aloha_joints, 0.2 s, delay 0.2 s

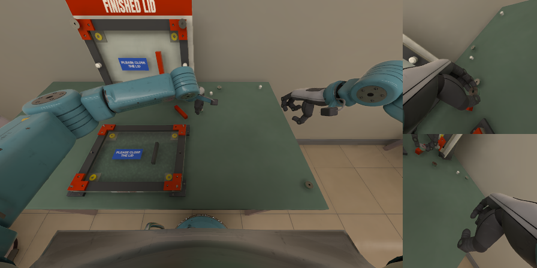R joints 62 75 -51 120 67 -63 26, 493 -317 140, 0 0 -100, 95 31 0, 19, tips 17 24 106, 17 71 108, 6 44 74. L joints 84 17 -83 91 41 -76 67, 579 11 88, 1 0 -100, -99 17 -1, 18, tips 15 -30 124, 23 -63 125, 7 -63 125. Torso joints 257. Base. Head 0 55. Camera 160 0 501, 57 0 -82, 0 -100 0
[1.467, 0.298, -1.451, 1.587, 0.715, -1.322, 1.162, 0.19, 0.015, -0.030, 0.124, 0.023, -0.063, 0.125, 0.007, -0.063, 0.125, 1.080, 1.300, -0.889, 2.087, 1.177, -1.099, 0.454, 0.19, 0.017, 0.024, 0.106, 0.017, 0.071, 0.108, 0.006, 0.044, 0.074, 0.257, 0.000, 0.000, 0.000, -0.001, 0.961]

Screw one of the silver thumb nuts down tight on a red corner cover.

[1.428, 0.528, -1.473, 1.895, 0.680, -1.381, 1.275, 0.04, 0.016, -0.041, 0.121, 0.022, -0.057, 0.123, 0.006, -0.056, 0.123, 1.082, 1.300, -0.889, 2.088, 1.178, -1.102, 0.454, 0.19, 0.017, 0.024, 0.106, 0.017, 0.071, 0.108, 0.006, 0.044, 0.074, 0.257, 0.000, 0.000, 0.000, 0.001, 0.961]
